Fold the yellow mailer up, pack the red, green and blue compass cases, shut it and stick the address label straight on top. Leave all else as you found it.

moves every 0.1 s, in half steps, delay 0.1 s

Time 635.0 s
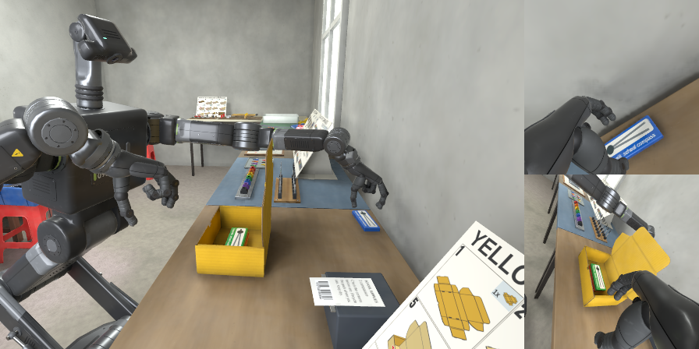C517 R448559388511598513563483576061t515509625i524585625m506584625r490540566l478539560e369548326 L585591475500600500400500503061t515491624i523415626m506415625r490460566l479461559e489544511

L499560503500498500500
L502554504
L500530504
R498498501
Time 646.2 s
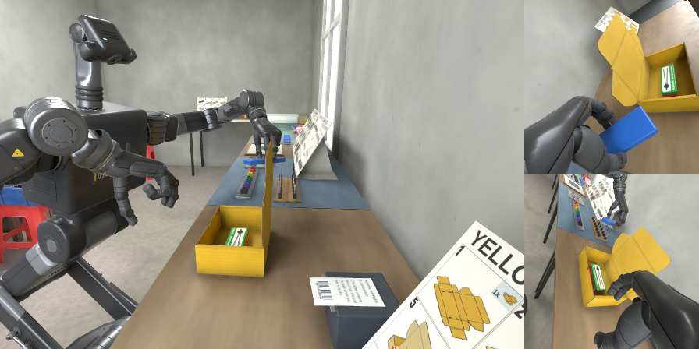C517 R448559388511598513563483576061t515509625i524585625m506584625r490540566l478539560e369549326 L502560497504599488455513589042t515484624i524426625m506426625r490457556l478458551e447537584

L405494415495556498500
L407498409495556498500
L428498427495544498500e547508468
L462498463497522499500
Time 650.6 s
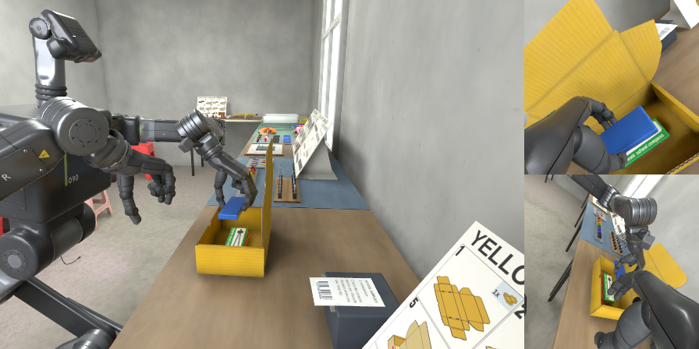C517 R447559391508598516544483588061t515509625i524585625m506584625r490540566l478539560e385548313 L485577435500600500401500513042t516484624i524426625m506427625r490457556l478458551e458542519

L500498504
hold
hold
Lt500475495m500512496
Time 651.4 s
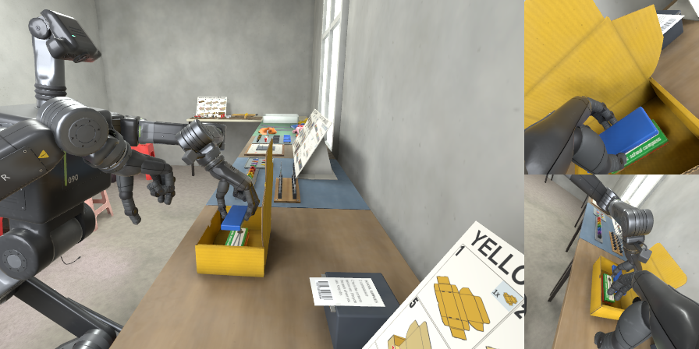C517 R447559391508598516544483588061t515509625i524585625m506584625r490540566l478539560e385548313 L486584434500600500401500510042t514484624i524427625m507427625r490457556l478458551e459544516

L499568503e496532505
L496534502
L498504501t503475495i499512498m499512496
hold
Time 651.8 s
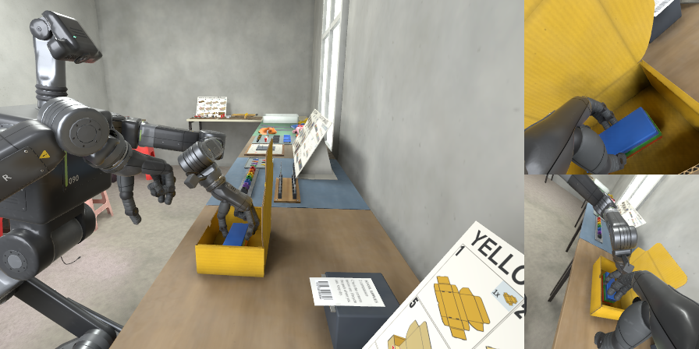C517 R447559391508598516544483588061t515509625i524585625m506584625r490540566l478539560e385548313 L486596434500600500401500510042t514484624i524427625m507427625r490457556l478458551e458551517

hold
hold
hold
L498496505
hold
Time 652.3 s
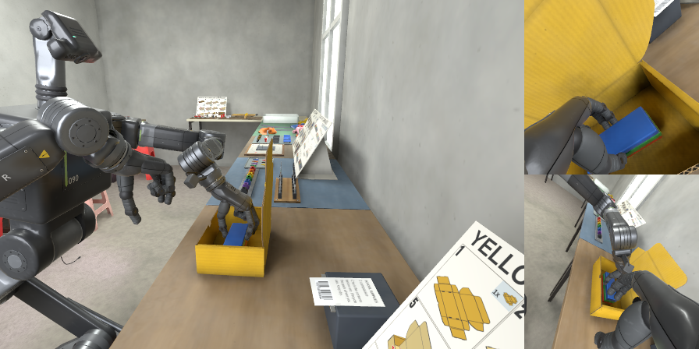C517 R447559391508598516544483588061t515509625i524585625m506584625r490540566l478539560e385548313 L486596434500600500401500510042t515484625i524427626m506427625r490457556l478458551e458551517

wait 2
Lt501481496i499509498m500509497
Lt500493499i500503499m500503499
Lt500501500i500499500m500499500
Lt500501500i500499500m500499500
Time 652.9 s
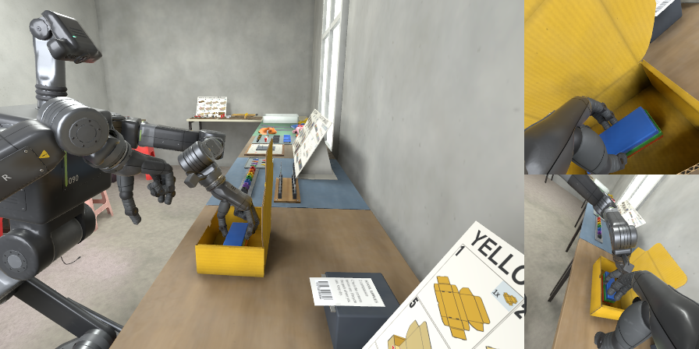C517 R447559391508598516543483588061t515509625i524585625m506584625r490540566l478539560e385548313 L486595435500600500401500510043t515485624i524426625m506426625r490457556l478458551e458551517

Lt500501500i500498500m500498500
Lt500502500i500498500m500498500
Lt500505500i500493500m500494500r500501501l500501501
Lt500505500i500492500m500493500r500500503l501502504
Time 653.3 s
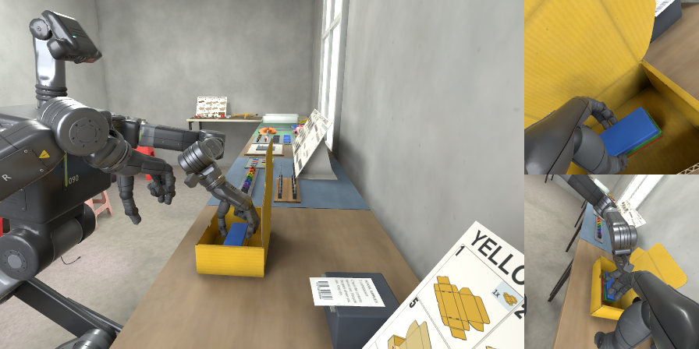C517 R447559391508598516543483588061t515509625i524585625m506584625r490540566l478539560e385548313 L486595435500600500401500510048t515487624i524424625m506424625r490457556l478458551e458551517

Lt500502500i500494500r500501504l500501503
Lr500503505l501502505
Lt500499500r500502505l500500503
Lr500501505l500500503
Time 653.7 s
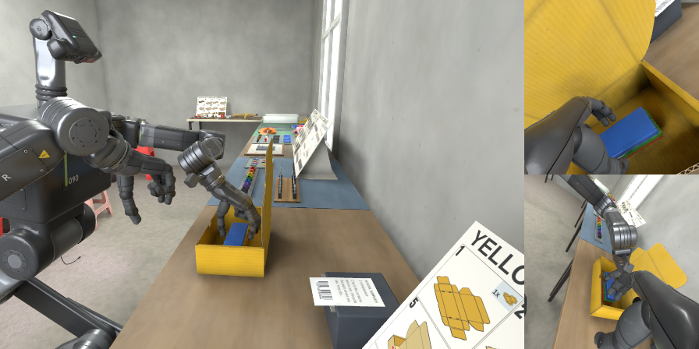C517 R447559391508598516543483588061t515509625i524585625m506584625r490540566l478539560e385548313 L486595435500600500401500510059t515491624i524417625m506417625r490459560l478460555e458551517

Ll500500502
Lr500500502
hold
Rt500503500i500497500m500497500 L499490503t500497500i500503500m500503500r500500501l501501501
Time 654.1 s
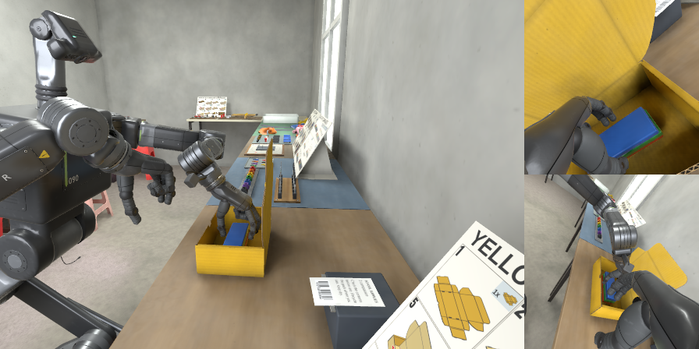C517 R447559391508598516543483588061t515509625i524585625m506584625r490540566l478539560e385548313 L486595435500600500401500510058t515490624i524417626m506417625r490460565l478460558e458551517

Rt500508500i500491500m500491500 L498446505498500501500t500492500i500508500m500508500
R504494507500504500500t500512500i500488500m500488500 L499400514496498500500t500488500i500512500m500512500
R530474527502522495500t500511500i500488500m500488500 L500396547483494498500t500489500i500512500m500512500
R561456551504542491500t500510500i500490500m500495500 L504420584470490498500t500491500i500506500m500505500e470484606
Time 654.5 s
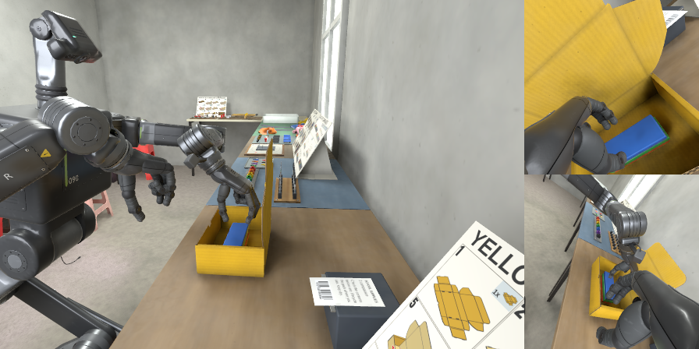C517 R448558392508598516546482587041t515518625i524574625m506574626r490540566l478539560e386548313 L486582436500600497400501509039t515481625i524426626m506427625r490460566l479461559e458547518

R577444568505552488500t500503500i500495500m500495500 L508442618458486497500t500497500i500505500m500504500e443502645
R579442572505556488500t500503500i500497500m500496500 L509454633452482496500t500497500e416514658
R578442570507556487500t500502499m500498499 L508460638451480497500t500495499i499505499m500504499r500500499e393518656
R577440568507556487500t501513497i499494499m500494498r500500498l501500498 L509458633451482497500t500498500i500501500m500501500r501500500e377510640
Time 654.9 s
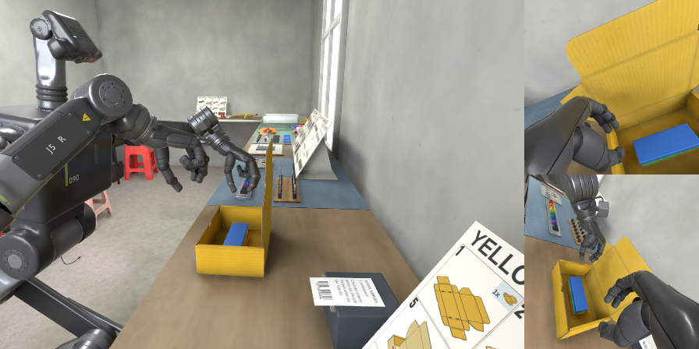C517 R465548405521597514573475564028t515524625i524567625m506567626r490540566l478539560e405548320 L488570460505594467400504497027t515475625i524433626m506432625r490460566l479461559e447546546

R577442568507558487500t500502500i500499500m500499500r499500500l501500500 L530464625451482497500i500499500r500500501e377504615
R578440570506558486500t501508498i499496499m500495499r500500499l500500499 L554466610451482497500r500500501e397498579
R579444569504556486500t499496501i500503500m500502501r500500501l500500501 L583470571451482497500e450506533
R579446569504556486500i500502501 L596470533452482496500e496514500
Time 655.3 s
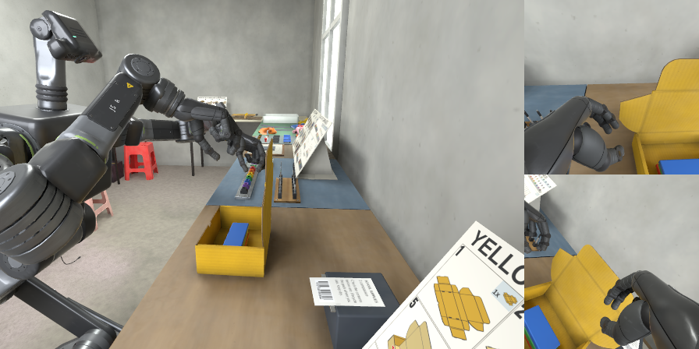C517 R482536419533594507590466529017t516532623i523563625m506563624r490540565l479539559e428540338 L497562483513577437402502483025t515474625i524433625m506433625r490460567l479461559e424547570

R583462571507556487500 L565482507471488497500
R577478568507554487500 L522490499
R545490542503534489500 L500496496499498498500
R515494515
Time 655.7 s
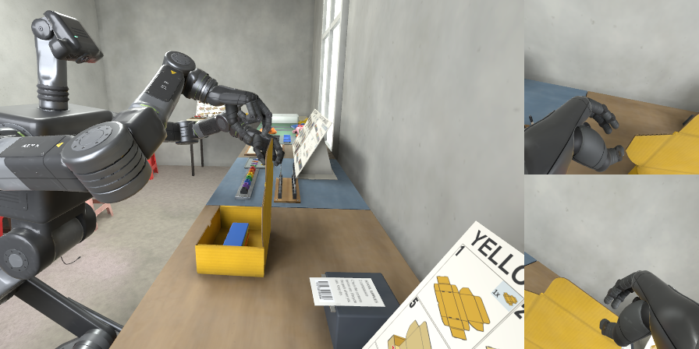C517 R500529433541591497591459493024t515528624i523566626m506566625r490540566l479539559e443529363 L509559485518565426403500476026t515474625i524433625m506433625r490460567l479461559e423549570

hold
R497500495500502500500
hold
R498498501500500500500 L498498501
